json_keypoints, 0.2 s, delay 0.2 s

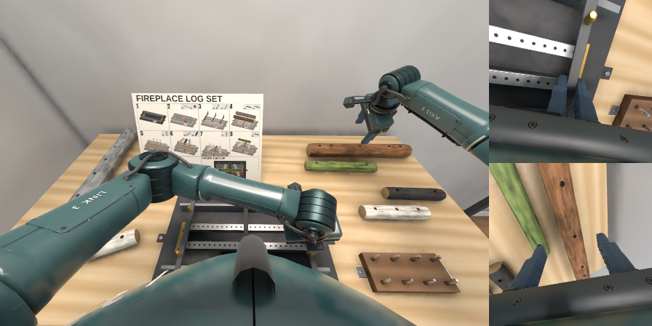R 639 -385 155, 35 -16 -92, 93 2 35, 72. L 303 -154 51, 17 -21 -96, 2 -98 22, 12. Base. Head 2 46. Camera 110 3 528, 70 2 -72, 3 -100 0
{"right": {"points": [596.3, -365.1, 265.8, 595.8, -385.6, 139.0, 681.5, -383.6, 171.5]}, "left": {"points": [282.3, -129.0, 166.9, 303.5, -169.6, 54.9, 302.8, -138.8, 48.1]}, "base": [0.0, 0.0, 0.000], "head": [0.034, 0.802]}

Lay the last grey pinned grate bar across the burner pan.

{"right": {"points": [596.3, -365.1, 265.8, 595.8, -385.5, 139.0, 681.5, -383.5, 171.5]}, "left": {"points": [283.2, -138.9, 164.4, 304.3, -159.9, 47.8, 303.7, -140.1, 45.8]}}
